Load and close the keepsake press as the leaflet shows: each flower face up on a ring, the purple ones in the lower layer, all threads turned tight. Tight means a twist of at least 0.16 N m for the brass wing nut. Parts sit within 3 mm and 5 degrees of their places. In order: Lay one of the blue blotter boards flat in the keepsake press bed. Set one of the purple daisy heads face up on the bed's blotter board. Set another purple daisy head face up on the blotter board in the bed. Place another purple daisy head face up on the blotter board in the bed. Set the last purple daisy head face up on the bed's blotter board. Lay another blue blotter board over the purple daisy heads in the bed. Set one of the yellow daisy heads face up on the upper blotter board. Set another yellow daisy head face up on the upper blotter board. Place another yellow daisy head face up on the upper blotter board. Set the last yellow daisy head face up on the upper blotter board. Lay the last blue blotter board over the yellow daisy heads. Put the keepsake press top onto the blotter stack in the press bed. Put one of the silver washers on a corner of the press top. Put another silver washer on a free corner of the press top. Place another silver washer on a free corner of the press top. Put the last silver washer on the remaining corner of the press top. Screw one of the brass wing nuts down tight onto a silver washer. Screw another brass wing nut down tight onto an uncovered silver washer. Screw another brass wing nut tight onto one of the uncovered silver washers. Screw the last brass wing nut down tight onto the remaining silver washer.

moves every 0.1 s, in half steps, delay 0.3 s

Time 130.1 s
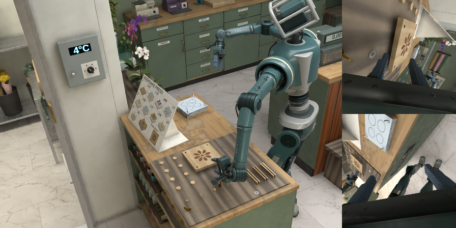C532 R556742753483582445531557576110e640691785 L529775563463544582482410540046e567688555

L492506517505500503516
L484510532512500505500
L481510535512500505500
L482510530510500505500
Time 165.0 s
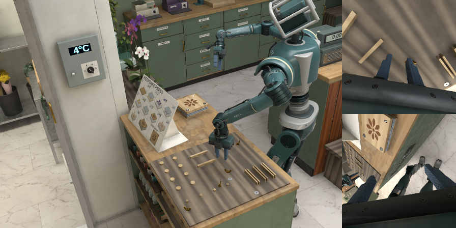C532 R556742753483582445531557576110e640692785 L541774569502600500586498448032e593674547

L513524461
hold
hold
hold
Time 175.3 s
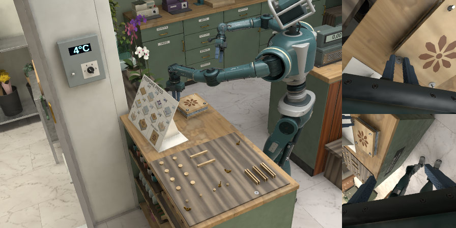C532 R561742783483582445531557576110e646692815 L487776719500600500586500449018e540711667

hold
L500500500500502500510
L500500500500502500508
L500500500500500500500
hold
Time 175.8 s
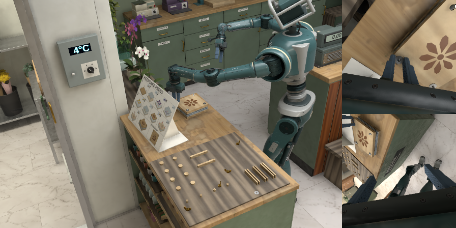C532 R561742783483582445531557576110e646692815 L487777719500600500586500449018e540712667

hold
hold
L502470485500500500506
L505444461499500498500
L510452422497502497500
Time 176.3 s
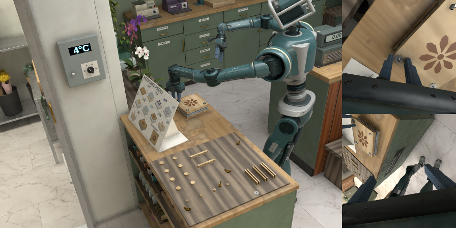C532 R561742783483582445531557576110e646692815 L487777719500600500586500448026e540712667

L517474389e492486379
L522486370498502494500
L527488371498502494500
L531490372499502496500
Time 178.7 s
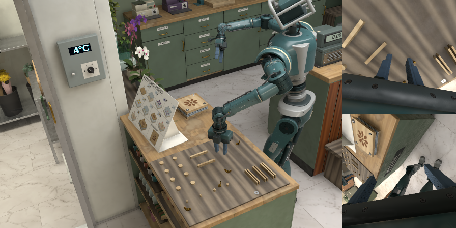C532 R561742783483582445531557576110e646692815 L542768573504600500584496447032e604678576

L568520392
L569524394499500502500
L569528401497500503500
L562534413
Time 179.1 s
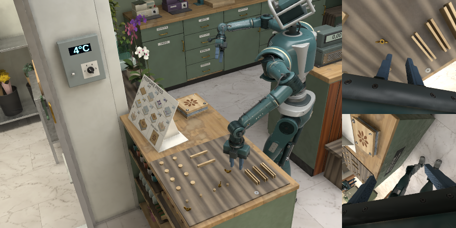C532 R561742783483582445531557576110e646692815 L557772549502600501585498448032e614680575

L549538432499500502500
L525524464
L507508490
hold
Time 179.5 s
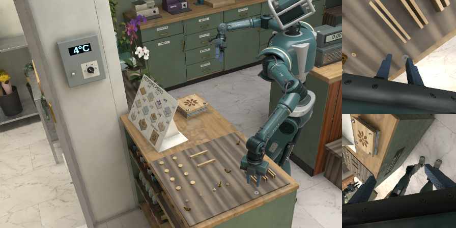C532 R562742783483582445531557576110e646692815 L572779528501600501585500448032e619688574

hold
L498518499
L498534499
L498532501
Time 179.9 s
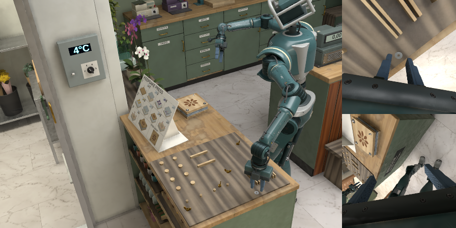C532 R561742783483582445531557576110e646692815 L574781525500600500585500448032e619692574

L498522501
L500510500
hold
L500502500
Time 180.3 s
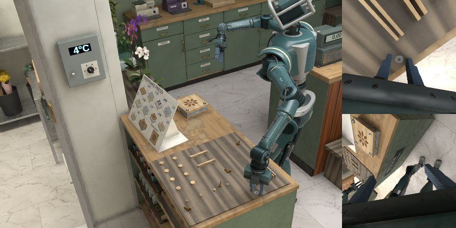C532 R561742783483582445531557576110e646692815 L574787525500600500585500448032e618696573

hold
L500502500500500500495
hold
L498502501500500500495
L498502501500500500495
L498502501500500500495
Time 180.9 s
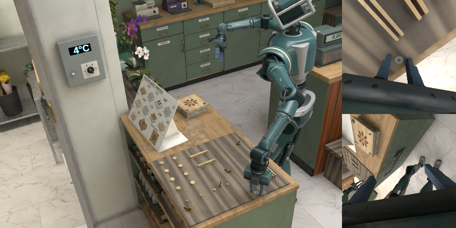C532 R561742783483582445531557576110e646692815 L574788525500600500585500448029e617697573

L498502501500500500495
L498502501500500500495
hold
L500502500500500500495
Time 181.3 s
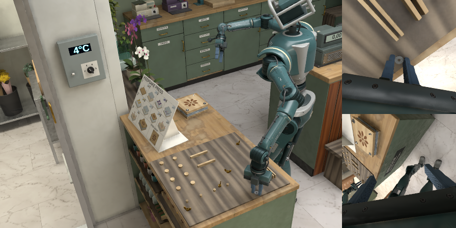C532 R561742783483582445531557576110e646692815 L574788525500600500585500448020e617697573

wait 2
L497474505
L491450517502500499500
L471454550507500494500
L448472586510502491500
L437482604511504488500
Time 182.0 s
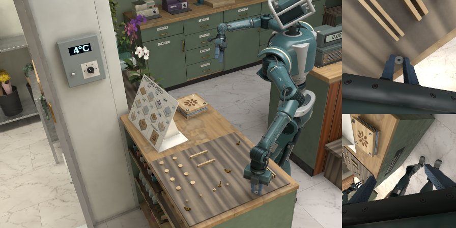C532 R561742783483582445531557576110e646692815 L573786526500600500585500448019e618695573

L440484607511504488500
L442484609510504491500
L444484608508502493500
L445484610508502493500
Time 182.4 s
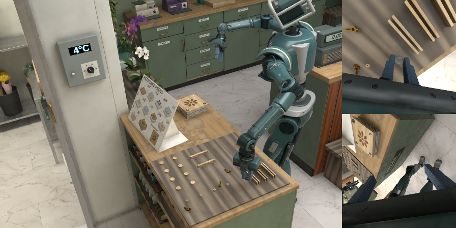C532 R561742783483582445531557576110e646692815 L563778542507600505584497446019e614686574

L450484613506502492500
L452484612504502493500
L452484614505502494500
L455486615505502496500e454516507
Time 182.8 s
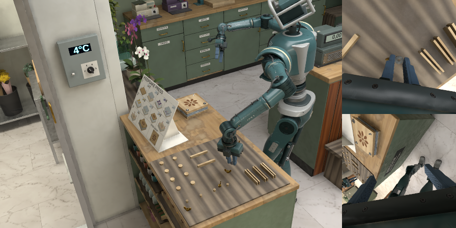C532 R561742783483582445531557576110e646692815 L550774566513599511583495444019e606683575

L459486614505502496500e453518510
L459486616503502497500e448520513
L463488617
L462488618502502499500
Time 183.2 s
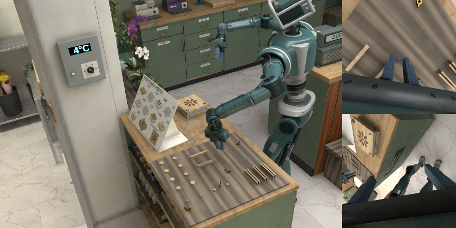C532 R561742783483582445531557576110e646691815 L540771591518598513582493443019e596683576

L466490618
L468490618499500498500
L470490619
L471492621499500502500
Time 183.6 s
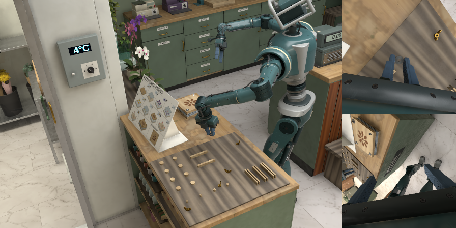C532 R561742783483582445531557576110e646692815 L531768617520597514581492441019e583688580

L473494621497500503500
L477494619497500503500
L479496621497500505500
L481498620497498505500
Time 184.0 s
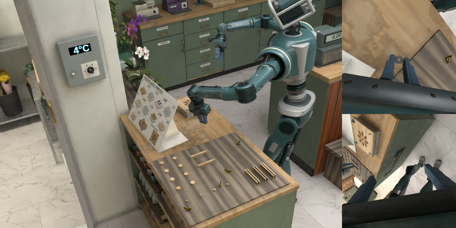C532 R561742783483582445531557576110e646692815 L524766644520597513581492442019e567694589

L484498622495498506500e440518586
L483500620495498506500e444510594
L485502619496498507500e452514600
L489504620495498510500e460516606
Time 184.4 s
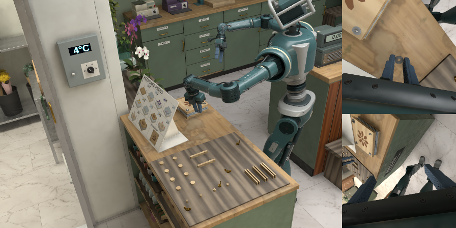C532 R561742783483582445531557576110e646692815 L519766671517598511581492442019e552701605

L492506621495496510500e467510614
L494508623493496510500
L496512620493496512500
L498514620494496514500
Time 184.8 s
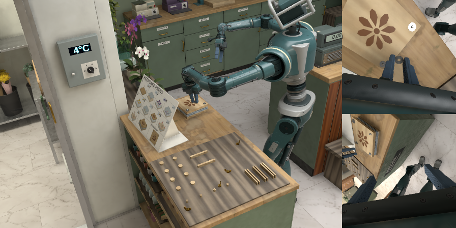C532 R561742783483582445531557576110e646691815 L515766698512599507583494444019e541704627

L499512611494496514500
L501508568
L500504521
hold
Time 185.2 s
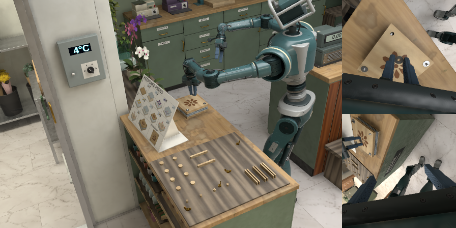C532 R561742783483582445531557576110e646691815 L514769725504600501585497447019e537706655

hold
hold
hold
L501510504
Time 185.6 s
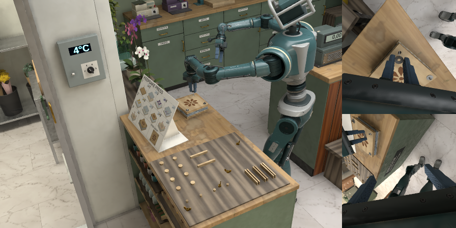C532 R561742783483582445531557576110e646691815 L514770734500600500585500448019e539707664

L502518508
L504518507
L503512503
L500508500
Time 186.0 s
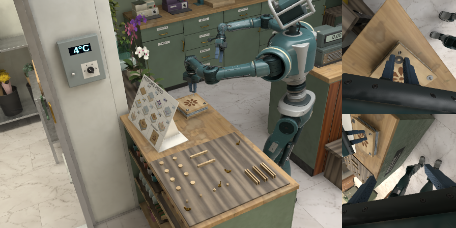C532 R561742783483582445531557576110e646691815 L514770734500600500585500448019e539707664

hold
L500500500
hold
hold
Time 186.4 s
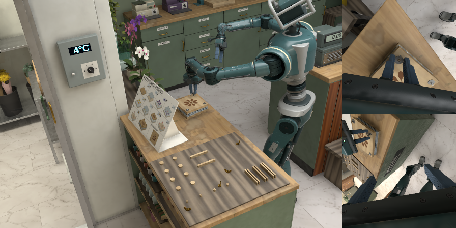C532 R561742783483582445531557576110e646692815 L515773735500600500585500448019e539709666

L500504500
L500508500
L500510500
L500508500
L500508500
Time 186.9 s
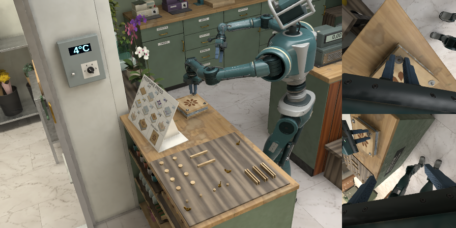C532 R561742783483582445531557576110e646692815 L515774735500600500585500448019e539709666

L500508500
L500506500
hold
hold
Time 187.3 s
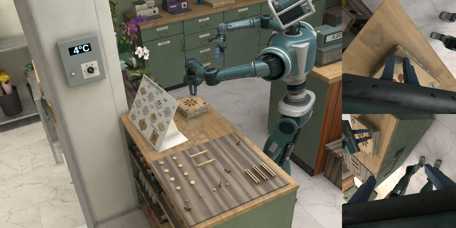C532 R561742783483582445531557576110e646692815 L515776735500600500585500448019e539710666

hold
L500500500500500500510
L500500500500500500507
hold
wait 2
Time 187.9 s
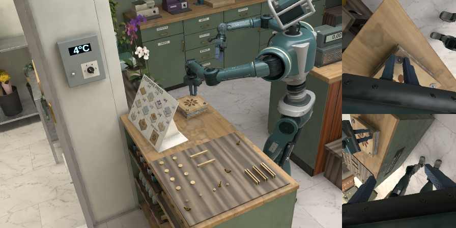C532 R561742783483582445531557576110e646692815 L515777735500600500585500448021e540710666

hold
L502470487500500500510e491476484
L506444469500502500500e486466460
L512450434499506498500
L521472400499508498500
L526488384501508498500
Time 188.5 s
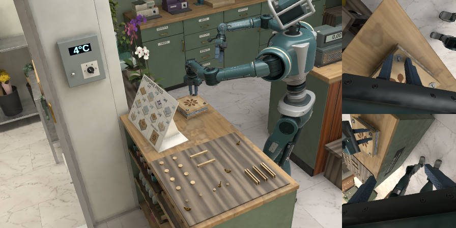C532 R561742783483582445531557576110e646692815 L515774734500600500585500448031e539708664

L532496382501508496500
L535500384499506496500
L537504385499506498500
L541510386499506498500e541486390
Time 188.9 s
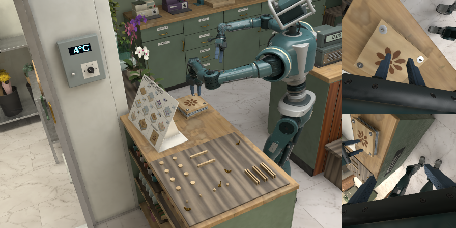C532 R561742783483582445531557576110e646692815 L519766715500600500583500444036e537705643

L544514387499504498500e550478392
L546516388499504498500
L547516390499504498500
L549518390
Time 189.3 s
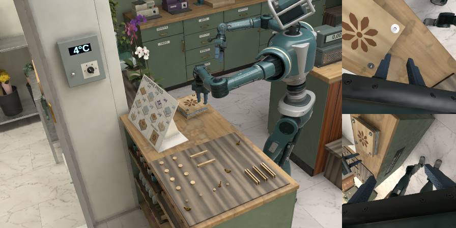C532 R561742783483582445531557576110e646692815 L527767689501600500580499440036e544703617

L551518391500502500500
L553518395
L556518394500502500500
L556518394
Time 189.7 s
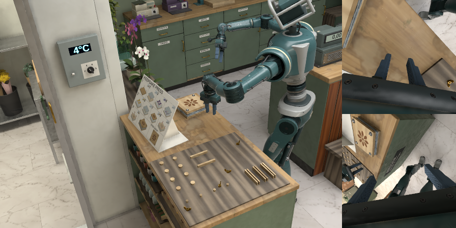C532 R561742783483582445531557576110e646692815 L538770665501600500578499438036e560698596

L559516395e607452454
L561514397500500500500e613452465
L559512402501502502500e606450479
L556516413e587456491
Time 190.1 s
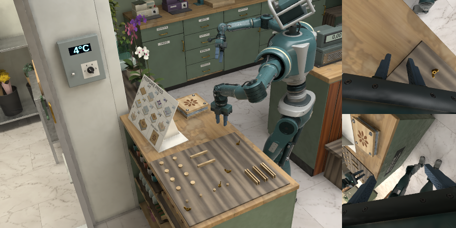C532 R561742783483582445531557576110e646692815 L551774641501600501577500436036e582688581

L546520430498500501500e560468499
L526514459
hold
hold
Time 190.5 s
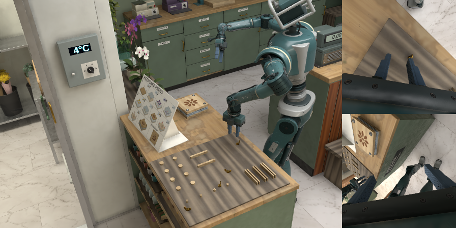C532 R562742783483582445531557576110e646692815 L564777620500600501576501435036e604678576

hold
L499520498500504500492
L501540496500508500500
L499540498
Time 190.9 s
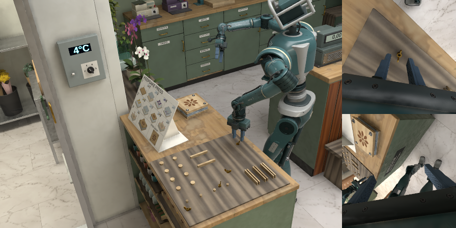C532 R561742783483582445531557576110e646692815 L567779615500600500576500436036e608676576

L500530500
L500516500
hold
L500500500
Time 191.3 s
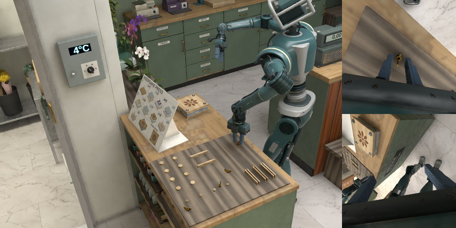C532 R561742783483582445531557576110e646692815 L567785614500600500574500433028e604678576

L500500500500502500472
hold
hold
hold
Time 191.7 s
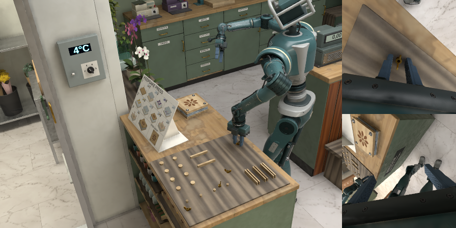C532 R561742783483582445531557576110e646692815 L567787614500600500574500433028e602679576

hold
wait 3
L495470506
L486442515500498500500
L460446543500496500500e493508498
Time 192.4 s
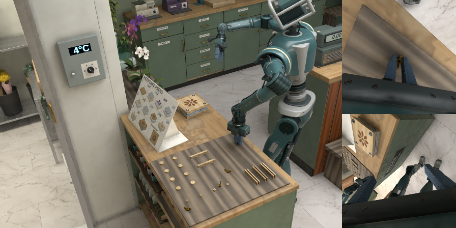C532 R561742783483582445531557576110e646692815 L567787614500600500574500432013e602679576

L432462574502494499500e442540502
L418472589501492498500e408550512
L416476591501490498500e399550524
L415480594502488499500
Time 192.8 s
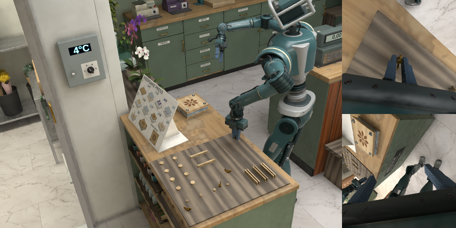C532 R562742783483582445531557576110e646692815 L563778619500600500575501433013e603678576

L415482594500488500500
L417488593500486500500
L416490596500484500500
L417492595500484500500
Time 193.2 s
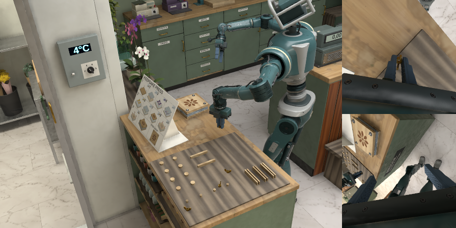C532 R561742783483582445531557576110e646692815 L544773639501600502580500439013e581689581

L419494595500484500500
L420494596499482502500e426522590
L420494598499482502500e433516599
L422492598497482505500e441512605
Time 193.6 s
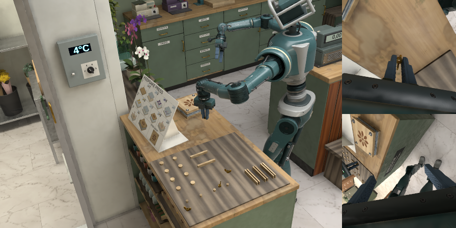C532 R561742783483582445531557576110e646692815 L526771660502600501586499449013e560698596

L431492593497484505500
L458494556499490504500
L486498517
hold
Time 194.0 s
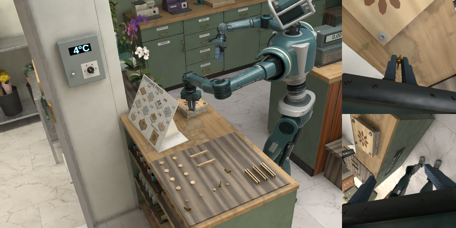C532 R561742783483582445531557576110e646692815 L508770681501600500592499462013e544702618

hold
hold
hold
L501508504
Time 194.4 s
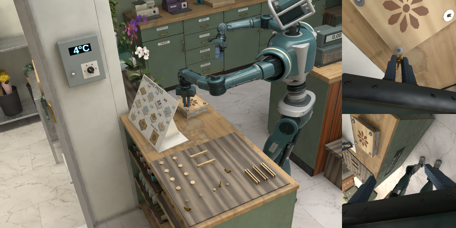C532 R562742783483582445531557576110e646692815 L503769689500600500594501466013e541703626

L500518508
L500522513
L501520512
L502512506
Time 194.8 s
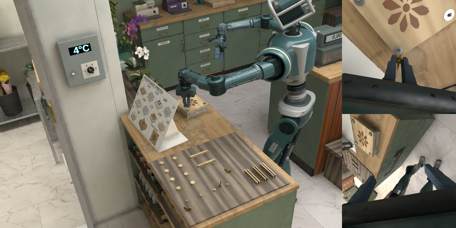C532 R561742783483582445531557576110e646692815 L503770689500600500594500466013e541703626

hold
hold
hold
L501502502
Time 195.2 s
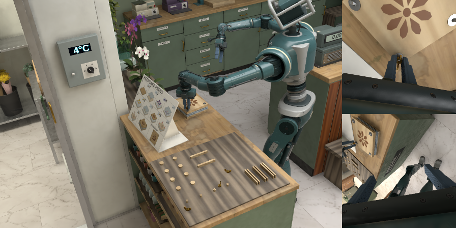C532 R561742783483582445531557576110e646692815 L503774691500600500594500466013e540705628

L501506502
L500510500
L500510500
L500508500
L500510500
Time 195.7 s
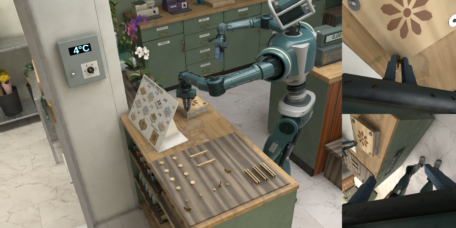C532 R561742783483582445531557576110e646692815 L503774691500600500594500466013e540705628

hold
L500500500
hold
hold
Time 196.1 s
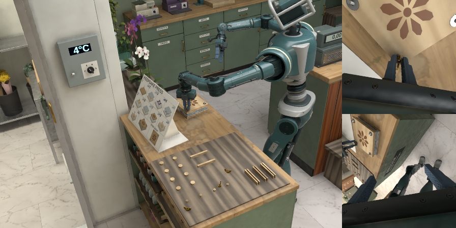C532 R562742783483582445531557576110e646692815 L503775691499600500594501466013e540706629

hold
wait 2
L500502500500520500500
L500502500500558500500
L500504500498582501500
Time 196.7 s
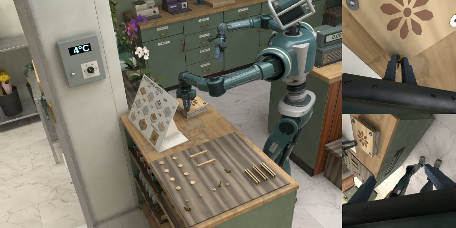C532 R561742783483582445531557576110e646692815 L503775691500600500594500466013e540706629

L500504500498590501500
L500504500500592500500
L500504500500592500500
L500502500500590500500
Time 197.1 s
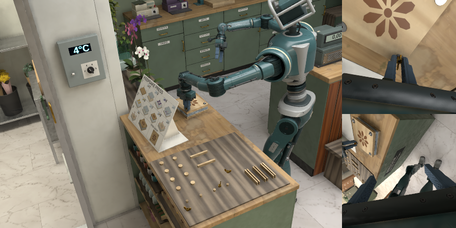C532 R562742783483582445531557576110e646692815 L503775691499600500569500428013e540706629

L500502500498590501500
L500502500499590502500
L500502500500590500500
L500504500500590500500
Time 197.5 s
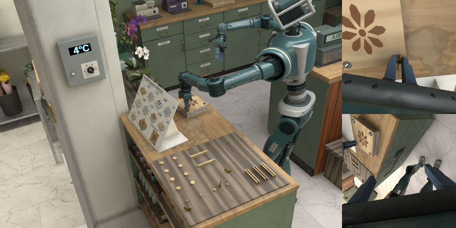C532 R561742783483582445531557576110e646692815 L503775691500600500506500400013e541706629

L500504500500592500500
L500502500500590500500
L500502500499590502500
L500502500499592502500
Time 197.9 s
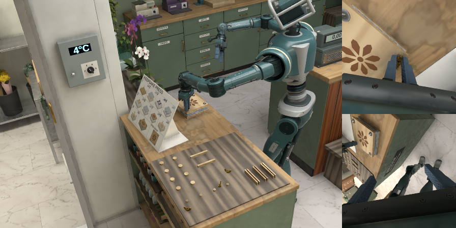C532 R562742783483582445531557576110e646692815 L503775691499600500441500419013e541707628

L500502500500590500500
L500504500500590500500
L500502500500590500500
L500504500500590500500
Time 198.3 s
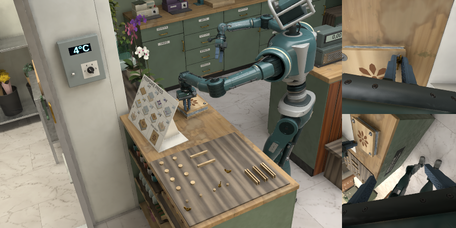C532 R561742783483582445531557576110e646692815 L503775691499600500403499476013e541707628

L500502500499592502500
L500502500499590502500
L500502500500590500500
L500502500500592500500
